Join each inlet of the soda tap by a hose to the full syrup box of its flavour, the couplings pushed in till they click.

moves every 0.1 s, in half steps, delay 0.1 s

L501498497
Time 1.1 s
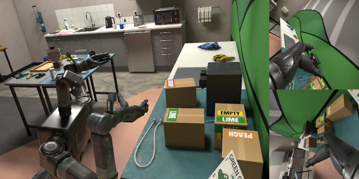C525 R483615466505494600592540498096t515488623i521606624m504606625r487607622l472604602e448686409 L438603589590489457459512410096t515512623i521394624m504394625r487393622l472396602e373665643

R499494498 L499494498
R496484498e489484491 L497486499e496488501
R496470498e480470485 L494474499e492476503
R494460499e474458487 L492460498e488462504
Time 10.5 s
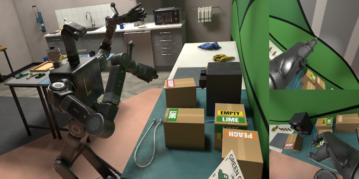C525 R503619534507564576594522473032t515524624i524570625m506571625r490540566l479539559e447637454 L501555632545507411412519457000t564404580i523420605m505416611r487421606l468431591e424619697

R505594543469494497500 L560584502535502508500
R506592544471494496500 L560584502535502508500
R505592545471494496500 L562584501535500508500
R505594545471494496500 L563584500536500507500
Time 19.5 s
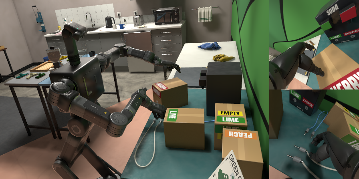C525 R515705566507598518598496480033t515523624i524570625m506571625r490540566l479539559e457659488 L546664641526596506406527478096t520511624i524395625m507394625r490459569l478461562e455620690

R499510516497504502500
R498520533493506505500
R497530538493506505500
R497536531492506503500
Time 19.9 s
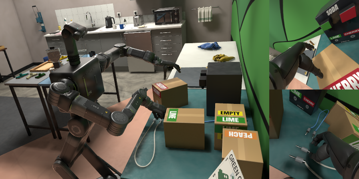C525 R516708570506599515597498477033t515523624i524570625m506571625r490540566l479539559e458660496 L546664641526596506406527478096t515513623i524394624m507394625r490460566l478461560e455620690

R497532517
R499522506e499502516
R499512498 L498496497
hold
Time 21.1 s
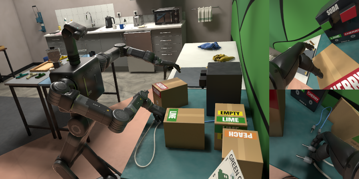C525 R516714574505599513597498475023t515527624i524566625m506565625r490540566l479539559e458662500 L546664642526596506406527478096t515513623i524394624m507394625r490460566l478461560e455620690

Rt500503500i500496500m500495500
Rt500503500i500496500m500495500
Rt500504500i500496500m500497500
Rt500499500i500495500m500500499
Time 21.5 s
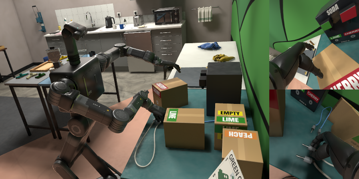C525 R516714573505599513597498475016t515529624i524561625m507560626r490540566l479539559e458662500 L546664642526596506406527478096t515513623i524394624m507394625r490460566l478461560e455620690

Ri500495500
Rt500506498i499498499m500495498
Rt501517495i499496498m499491497r500501498l500501498
Rt502525492i498492497m499488496r500500497l501500497
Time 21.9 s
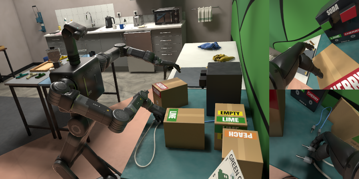C525 R516714573505599513597498475014t515529624i524558625m507559625r490540566l478539559e458662500 L546664642526596506406527478096t515513623i524394624m507394625r490460566l478461560e455620690

Rt503525491i498490496m499488495r500500497l501501497
R499496498t502524492r500500497l501501498
R499486498i498489496m499487494r500500497l501501498
R499472498i498490496l500500498
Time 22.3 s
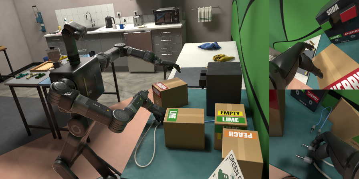C525 R516714573505599513597498475011t515532624i523558625m506558626r490540562l479540556e458662500 L546664642526596506406527478096t515513623i524394624m507394625r490460566l478461560e455620690

R499460498r500500497l500500498
R499456498
R499460498r500501497l500501498
R497468499
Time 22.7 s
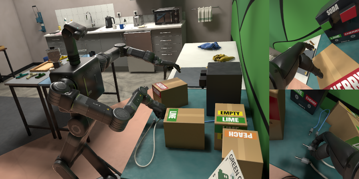C525 R516706573505599513597498475011t515532624i523558625m506558626r490540559l479540553e459659499 L546664642526596506406527478096t515513623i524394624m507394625r490460566l478461560e455620690

R497480499
Rr500501499l500501499
hold
R499498498
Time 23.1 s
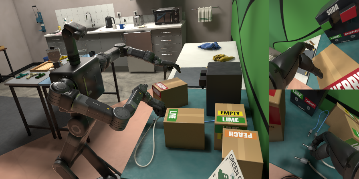C525 R515703574505599513597498475011t515532624i523558625m506558626r490542557l478542552e460658499 L546664642526596506406527478096t515513623i524394624m507394625r490460566l478461560e455620690

R501494497501500502500m499487493r500501499l500500499 L499496496t500494502i500506501m500503500
R509476492505504504500e509484496 L507492483495504496500t500488502i500512501m500508500
R516454484508510504500e519462492 L518488466490512492500t500485501i500515501m500512500
R526432477510514508500e529432485 L527484447485518489500i500512500m500512500
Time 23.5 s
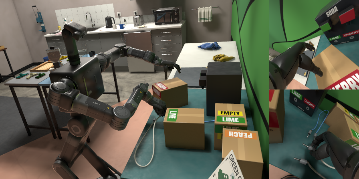C525 R517700573504599515596500473011t515532624i523558625m505558625r490542556l478542551e460657498 L548663639528596503406528480089t515505625i524404625m507399625r490460566l478461560e456620690

R535416473512518511500e534406482 L533480436483522485500i500512500m500512500
R541404467515520514500e532392480 L535476427480526482500i500512500m500512500
R541400464516520513500e524390479 L534474426480528482500i500512500m500512500
R540404453516522513500e513408476 L527470426482528481500t500499498i500512500m500512500
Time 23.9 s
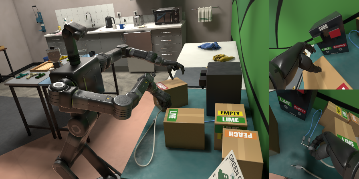C525 R524683567499597524592511461011t515531624i523558625m505558625r490542556l478542551e466639494 L555659625537592485407536491063t515495625i524419625m507415625r490460566l478461560e460622688

R540412441519524514500e502440472 L520468428484528480500t500492500i500505500m500512500
R537430423520526515500t501523491r499501500e495472465 L513470428485530481500t500488500i500505500m500505500
R537444406519526514500e488486455 L509470428486532480500t500488500m500505500
R533460400519526514500e486490451 L503470430488532479500t500489500
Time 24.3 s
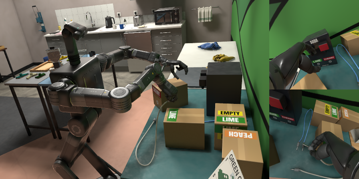C525 R533666554495592538582526448011t515531624i523558625m505558625r490543556l478542551e467625486 L560653609543584466412547506045t515487625i524428626m507427626r490460566l478461560e464624686

R532468395519526514500e484492453 L497468432491532480500t500496499i500503499m500504499e516504489
R529474397518524512500e484496460 L492472435492532481500t501483497i499510498m499510497r500500497l501499498e518504490
R530470399517524510500e486492466 L488470438492532478500t500497500i500499500m499500500r500500499l501500500e515504490
R525476410515522511500 L481478438494532480500t500491499i500503500m500503500l501500500
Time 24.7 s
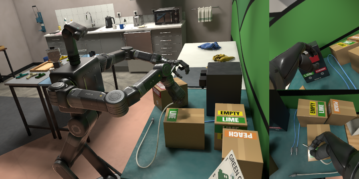C525 R540659533495586551568541439011t515531624i523558625m505558625r489543556l478542551e464624476 L560647594545575451423560522024t516474623i523435624m506434624r490460565l479461559e468626683

R521478422514518510500 L477478438496532481500t499505501i501494501m501495501r500500501l500500501
R516484438510514508500 L475480442498532480500r500500501
R510486452508512504500 L469482444498534480500
R505490472504508502500 L465486446499534481500i500499500
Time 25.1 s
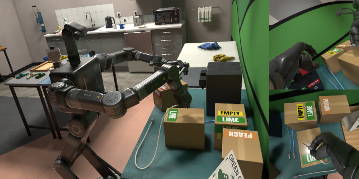C525 R544655518496580560557551435011t515531624i523558625m505558625r489543556l478542551e462623472 L555643581542567439440571537031t515476624i524430625m507430625r490460566l479461559e471627681

L462488448499534481500
Rt500523492 L459494451501532480500
L455498453504532481500
L454500454504534481500
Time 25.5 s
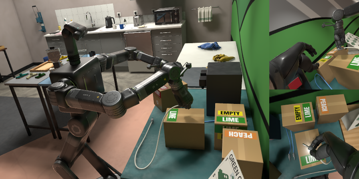C525 R545655516497579561555552435011t515531624i523558625m505558625r489543556l478542551e461622471 L547641571535562429461578549032t515477624i524430625m507430625r490460566l479461559e474626679

L453500457504534481500
L451506461505534482500
L449508462505534482500
Ri499492497m500487493 L450512466506534484500
